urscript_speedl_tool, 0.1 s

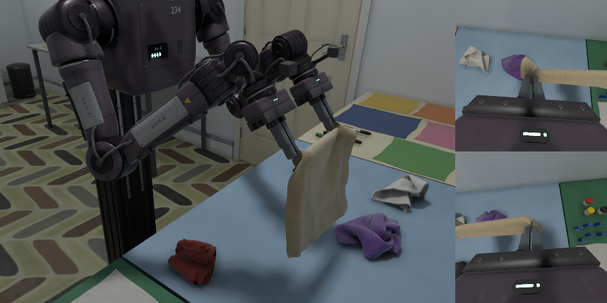R 135 329 665, 49 79 -37, -60 0 -80, 3. L 251 330 817, 49 79 -37, -61 0 -79, 5. Base. Camera 1425, 1 45 90, 100 -2 0

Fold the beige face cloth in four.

speedl(in_tool([0.000, 0.000, 0.000, 0.00, 0.00, 0.00]), a=5) # right
rq_move(242) # right
speedl(in_tool([0.005, -0.001, 0.004, 0.00, 0.00, 0.00]), a=5) # left
rq_move(240) # left
set_base([0.000, 0.000, 0.00])
